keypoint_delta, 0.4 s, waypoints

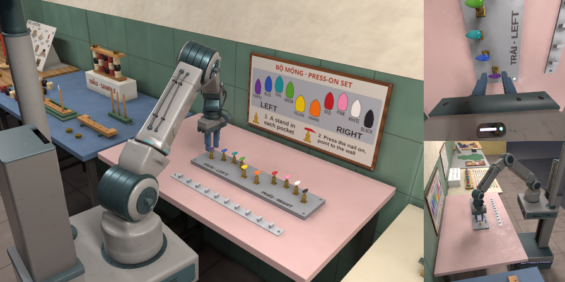R 4 695 1334, 0 100 0, -68 0 -73, 33. Base. Camera 1581, 0 45 89, 100 -1 0

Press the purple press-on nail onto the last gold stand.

R501494500506500507493500492 B500500500
